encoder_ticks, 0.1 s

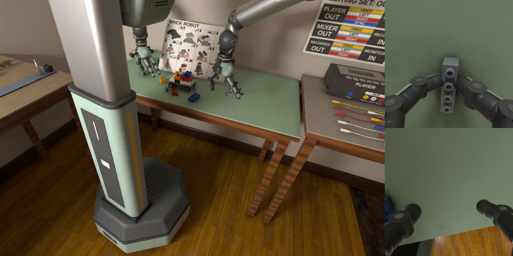R joints 84 51 -125 124 -57 -25 -112, 342 -243 815, 0 0 -100, -1 -100 0, 60, tips 0 -39 145, 23 99 132, 0 38 146, -23 103 129. L joints 76 51 -122 113 -49 -23 51, 363 248 763, 0 -5 -100, 7 100 -5, 9, tips 0 15 144, 23 -91 138, 0 -12 146, -23 -92 138. Torso joints 798. Base. Camera -510 -574 1299, 68 37 -63, 52 -85 7
3003,2623,629,3459,1394,1769,777,60,0,-39,145,23,99,132,0,38,146,-23,103,129,2910,2630,660,3337,1488,1792,2632,9,0,15,144,23,-91,138,0,-12,146,-23,-92,138,798,0,0,2048

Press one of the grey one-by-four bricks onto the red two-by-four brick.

3003,2623,629,3459,1394,1769,777,60,0,-40,145,23,103,128,0,38,146,-23,102,130,2923,2638,665,3357,1469,1791,2643,0,0,-9,131,23,-87,141,0,23,124,-23,-85,142,798,0,0,2048
